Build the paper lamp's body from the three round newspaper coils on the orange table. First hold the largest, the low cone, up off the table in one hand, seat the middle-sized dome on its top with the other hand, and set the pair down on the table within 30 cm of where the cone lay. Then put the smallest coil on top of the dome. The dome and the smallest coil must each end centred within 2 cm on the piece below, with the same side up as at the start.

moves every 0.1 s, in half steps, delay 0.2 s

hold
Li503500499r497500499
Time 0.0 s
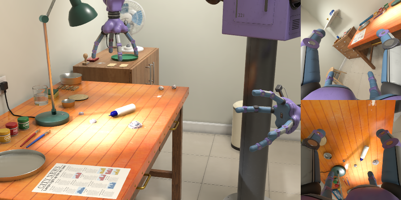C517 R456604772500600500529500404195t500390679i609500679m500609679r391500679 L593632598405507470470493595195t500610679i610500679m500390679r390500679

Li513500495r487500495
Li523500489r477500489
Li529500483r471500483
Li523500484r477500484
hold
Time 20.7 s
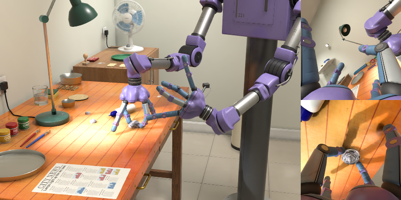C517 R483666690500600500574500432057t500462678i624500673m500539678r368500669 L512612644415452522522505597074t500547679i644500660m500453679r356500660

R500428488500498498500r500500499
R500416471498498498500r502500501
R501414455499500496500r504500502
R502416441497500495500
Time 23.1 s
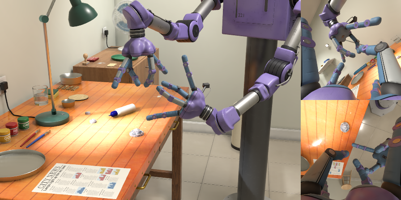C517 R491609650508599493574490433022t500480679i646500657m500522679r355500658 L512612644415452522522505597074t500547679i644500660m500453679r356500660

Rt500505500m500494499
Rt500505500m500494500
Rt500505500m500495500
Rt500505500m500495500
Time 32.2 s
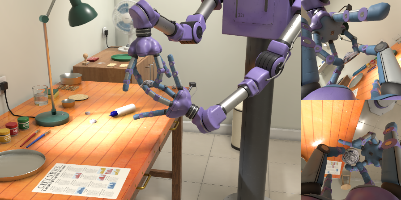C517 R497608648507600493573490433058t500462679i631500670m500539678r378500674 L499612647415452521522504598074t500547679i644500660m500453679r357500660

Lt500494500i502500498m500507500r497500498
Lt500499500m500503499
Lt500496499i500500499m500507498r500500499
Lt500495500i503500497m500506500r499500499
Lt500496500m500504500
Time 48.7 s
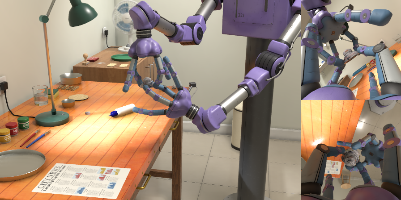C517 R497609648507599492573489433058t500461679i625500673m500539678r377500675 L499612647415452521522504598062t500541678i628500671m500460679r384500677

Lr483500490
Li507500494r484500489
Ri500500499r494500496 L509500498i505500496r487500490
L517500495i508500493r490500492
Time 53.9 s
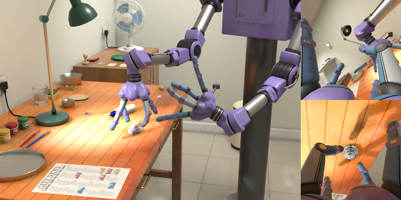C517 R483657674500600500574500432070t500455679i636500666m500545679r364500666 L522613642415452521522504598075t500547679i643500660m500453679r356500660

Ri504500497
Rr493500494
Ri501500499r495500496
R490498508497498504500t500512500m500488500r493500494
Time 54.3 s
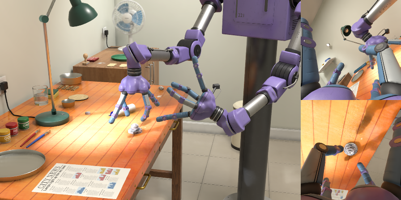C517 R483652674500600500574500432070t500455679i646500658m500545679r361500664 L522613642415452521522504598075t500547679i643500660m500453679r356500660

R477492524494494509500
R461488543491490516500t500513500m500487500
R446482556487486522500t500503499m500496499
R438480565485484525500t500506498i500500499m500492497r502500502
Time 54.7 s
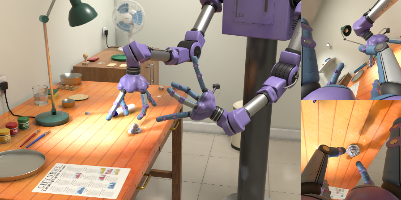C517 R479651678495600497576502434051t500466679i643500660m500536679r355500659 L522613642415452521522504598075t500547679i643500660m500453679r356500660

R436478567484484527500t500502499i503500497m500497499r500500499
R435482569487484526500t500505499i502500498m500494498r502500501
R433484570487484524500t500505499i499500501m500493498r505500504
R431488572490482518500t500500501i505500495m500500501r498500498
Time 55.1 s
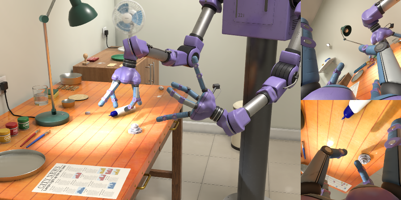C517 R466646691478596484582510443038t500471678i640500662m500529678r356500659 L522613642415452521522504597075t500547679i643500660m500453679r356500660

R429494571498482510500t500499500i505500495m500500501r499500499
R427502569504484499500t500497501i506500494m500504502r496500497
R425510569512484490500t500499501i503500497m500502501
R427516567518482483500i506500495
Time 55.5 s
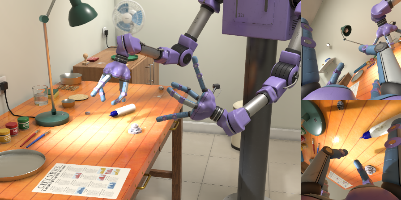C517 R450644706470593477587517454035t500473678i640500663m500527678r356500659 L522613642415452521522504597075t500547679i643500660m500453679r356500660

R428518565520484480500
R433518562520486480500
R438518555520486482500
R443518550518486483500
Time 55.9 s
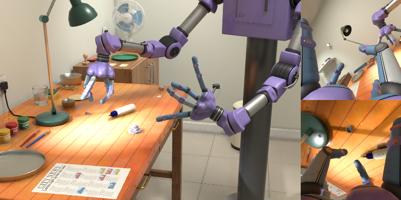C517 R435648721485598486594510467037t500472679i644500659m500528678r354500657 L522613642415452521522504598075t500547679i643500660m500453679r356500660

R450514545517488485500
R462512537515492489500
R480506518
hold
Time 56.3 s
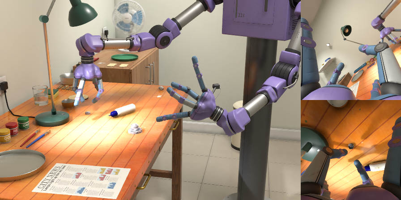C517 R424652732499600498597500477037t500472679i646500658m500528678r354500657 L522613642415452521522504598075t500547679i643500660m500453679r356500660

hold
hold
hold
R500504500
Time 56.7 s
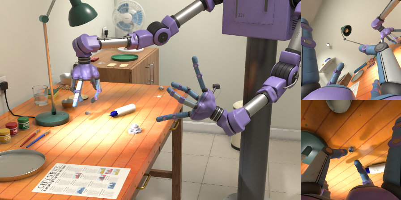C517 R422652733500600500598500478037t500472679i646500658m500528678r354500657 L522613642415452521522504598075t500547679i643500660m500453679r356500660

R502520498
R504540499
R504554499500498500500
R502558500
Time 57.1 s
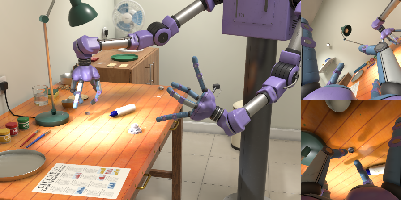C517 R423655733500600500598500478037t500472679i646500658m500528678r354500657 L522613642415452521522504598075t500547679i643500660m500453679r356500660

R500548500
R500534500
R500516500
R500506500
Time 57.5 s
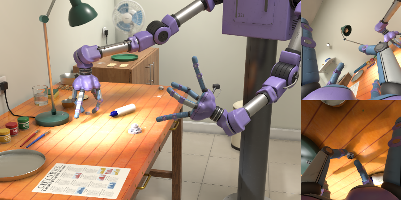C517 R423666733501600500598499479037t500472679i646500658m500528678r354500657 L522613642415452521522504598075t500547679i643500660m500453679r356500660

hold
hold
Rt500504501m500496501
R500504500
R500504500t500505500m500496500
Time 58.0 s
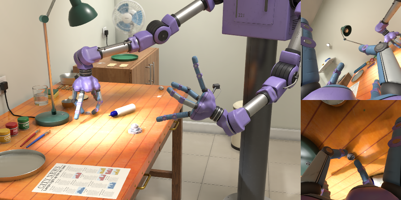C517 R423667733500600500598500479036t500473678i646500658m500528678r354500657 L522613642415452521522504598075t500547679i643500660m500453679r356500660

Rt500506500m500494500
R502504500t500505500
Rt500505500m500495500
Rt500502498m499496498
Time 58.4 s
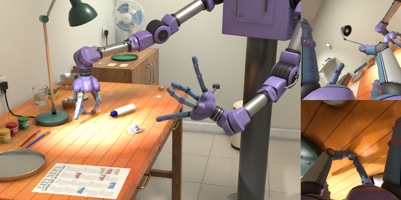C517 R423667733500600500598500479024t500479679i646500658m500523679r354500657 L522613642415452521522504598075t500547679i643500660m500453679r356500660

Rt500505496i496500503m499492495r504500504
Ri492500507r508500507
Rt500506497i492500507m500492496r509500508
Rt500506498i492500506r508500507
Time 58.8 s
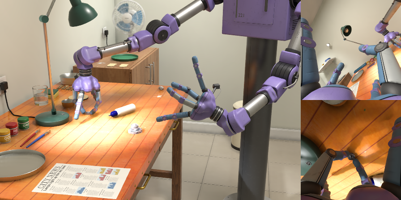C517 R423667733500600500598500479022t500480678i643500660m500522679r356500659 L522613642415452521522504598075t500547679i643500660m500453679r356500660

Ri493500505r507500505
hold
Ri493500504
hold
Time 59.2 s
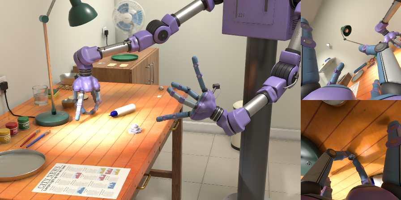C517 R423667733500600500598500479021t500481679i634500667m500522679r368500669 L522613642415452521522504598075t500547679i643500660m500453679r356500660

Ri493500504r497500498
Ri493500504
R502500500
R502494500
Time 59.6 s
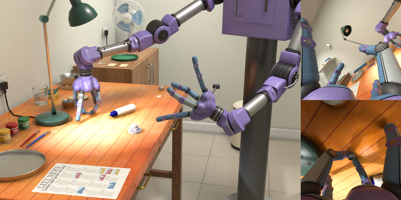C517 R423667733500600500598500479021t500481679i627500671m500522679r372500672 L522613642415452521522504598075t500547679i643500660m500453679r356500660

R502482500
R502466500
R505444497500500502500
R508428491497500504500
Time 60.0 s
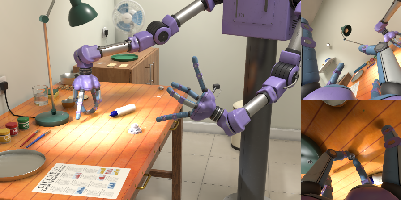C517 R423664733500600500598500479021t500481679i622500674m500522679r370500671 L522613642415452521522504598075t500547679i643500660m500453679r356500660

R520442480494500509500
R535466468491500515500
R544482462489500516500
R555490452486500520500
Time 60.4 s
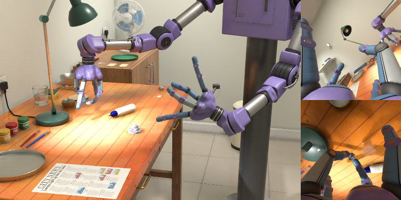C517 R426652730494600497598505479021t500481679i622500674m500522679r370500671 L522613642415452521522504597075t500547679i643500660m500453679r356500660

R567498440481500525500
R577502430483500523500
R576502425489500516500
R575502423495500503500
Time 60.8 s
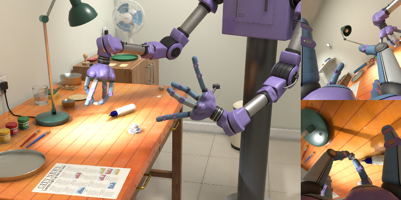C517 R438650718477596486595519477021t500481679i622500674m500522679r370500671 L522613642415452521522504597075t500547679i643500660m500453679r356500660

R575502423504500493500
R575502423509500485500
R573500423512500482500
R572500425512500480500
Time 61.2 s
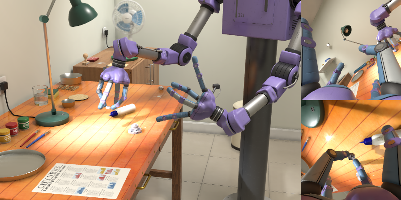C517 R454650702476596485595520477021t500481679i622500674m500522679r370500671 L522613642415452521522504598075t500547679i643500660m500453679r356500660

R573500423512500480500
R572500425512498482500
R569500428512498482500
R557500440509500485500
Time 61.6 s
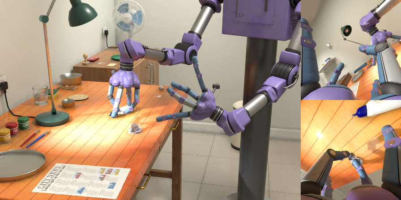C517 R470650685490599493597508478021t500481679i622500674m500522679r370500671 L522613642415452521522504598075t500547679i643500660m500453679r356500660

R542498455506500489500
R525500476
R510500490500500498500
hold
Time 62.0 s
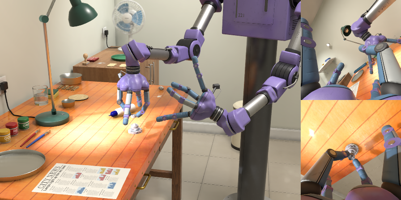C517 R482650674499600500598501479021t500481679i622500674m500522679r370500671 L522613642415452521522504598075t500547679i643500660m500453679r356500660

hold
R498512502i499500501m501492497
R498524502
R498528502
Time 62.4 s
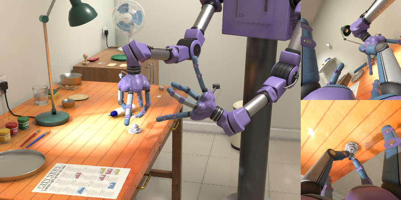C517 R483650673500600500598500479021t500481679i622500674m500522679r370500671 L522613642415452521522504598075t500547679i643500660m500453679r356500660

R500524500
R500518500
R500514500
hold
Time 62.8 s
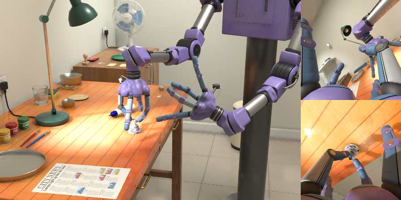C517 R482656674500600500598500479021t500481679i622500675m501522679r370500671 L522613642415452521522504598075t500547679i643500660m500453679r356500660

hold
hold
Rt500503499m500496498r499500499
Rt500501500m500499500r499500500
Rt500498500m500502500
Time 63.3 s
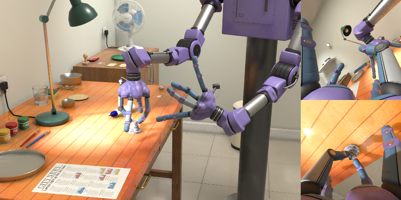C517 R482657674500600500598500479021t500481679i621500675m501522679r370500671 L522613642415452521522504598075t500547679i643500660m500453679r356500660

Rt500496500m500504500r499500499
Rt500488499i507500496m500510499r494500496
Rt500488499i515500491m499510499r489500492
Rt500492500i519500487m499507500r488500491
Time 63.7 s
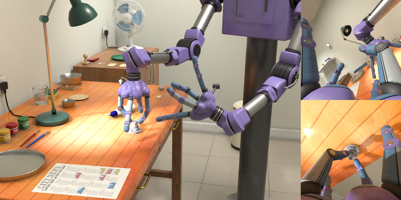C517 R482657674500600500598500479026t500479679i621500675m501524679r371500671 L522613642415452521522504598075t500547679i643500660m500453679r356500660

Ri515500488r493500494
R500492500i509500492r495500496
R500478500i507500494r495500495
R500456500i507500494m500499500
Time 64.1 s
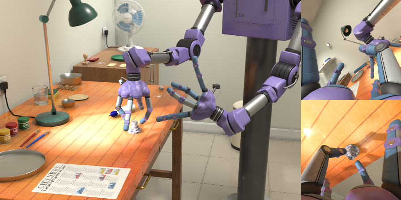C517 R482657674500600500598500479046t500467679i638500665m500533679r360500663 L522613642415452521522504598075t500547679i643500660m500453679r356500660

R499432504i507500494r497500497
R497422514495500505500
R493426533487500512500i504500496r495500496
R492440549482500517500r495500496
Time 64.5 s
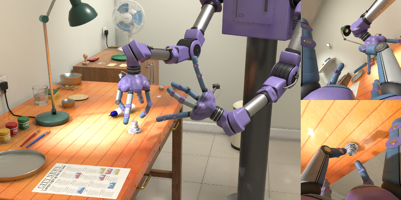C517 R482648674499600500598501479045t500467679i642500661m500532679r359500662 L522613642415452521522504598075t500547679i643500660m500453679r356500660

R490452559480500520500i502500498
R489460565477500524500i504500496r499500499
R488464569477500524500r499500499
R489468565477500524500
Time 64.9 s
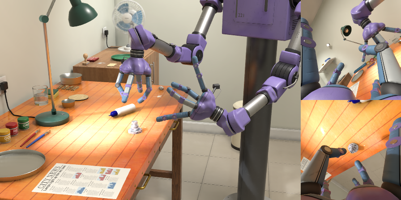C517 R480634683487598487597510478045t500467679i643500661m500532679r355500658 L522613642415452521522504597075t500547679i643500660m500453679r356500660

R491470557479500522500i503500497r498500498
R493476547484500517500
R495488525492500509500
hold
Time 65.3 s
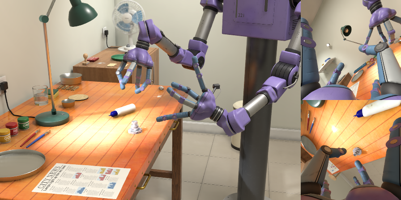C517 R477626696470591471594523475045t500467679i643500660m500532679r356500659 L522613642415452521522504597075t500547679i643500660m500453679r356500660

Ri503500497
R500500500r497500497
hold
Ri503500497
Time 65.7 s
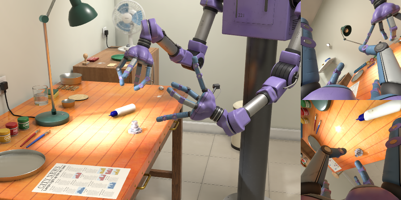C517 R477625699466588467593526474045t500467679i642500661m500532679r356500660 L522613642415452521522504598075t500547679i643500660m500453679r356500660

hold
Ri503500497
Ri503500497
Ri506500495
hold
Ri508500493
Ri503500497
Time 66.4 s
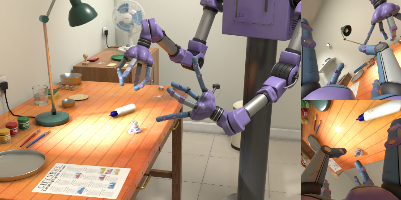C517 R477625699466588467593526474045t500467679i641500662m500532679r356500660 L522613642415452521522504598075t500547679i643500660m500453679r356500660

hold
hold
hold
hold
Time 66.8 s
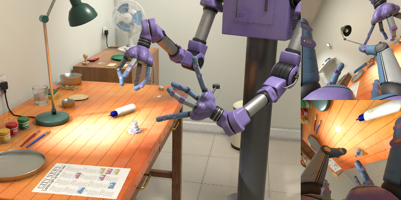C517 R477625699466588467593526474045t500467679i645500658m500532679r356500660 L522613642415452521522504598075t500547679i643500660m500453679r356500660

done
